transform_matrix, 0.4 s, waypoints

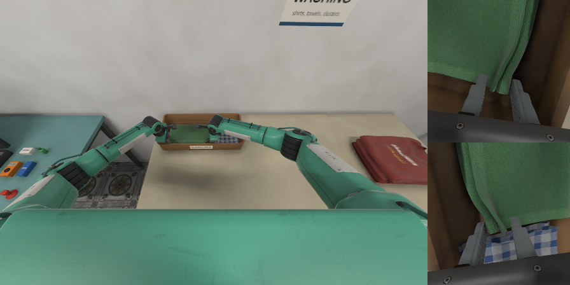R 681 18 848, 29 14 -95, 95 7 31, 32. L 671 290 846, 28 -11 -95, -96 1 -28, 32. Base. Head 0 55. Camera 129 2 1583, 57 0 -82, 0 -100 0
right matrix: -0.111 0.950 0.293 0.681 0.987 0.071 0.144 0.018 0.116 0.305 -0.945 0.848; gripper: 0.032
left matrix: -0.045 -0.959 0.280 0.671 -0.994 0.015 -0.108 0.290 0.099 -0.283 -0.954 0.846; gripper: 0.032
base: 0.000 0.000 0.000
head: 0.001 0.958

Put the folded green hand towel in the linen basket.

right matrix: -0.022 0.997 0.072 0.670 1.000 0.022 -0.003 0.020 -0.004 0.072 -0.997 0.895
left matrix: 0.019 -0.998 0.067 0.660 -1.000 -0.019 0.010 0.288 -0.009 -0.067 -0.998 0.891
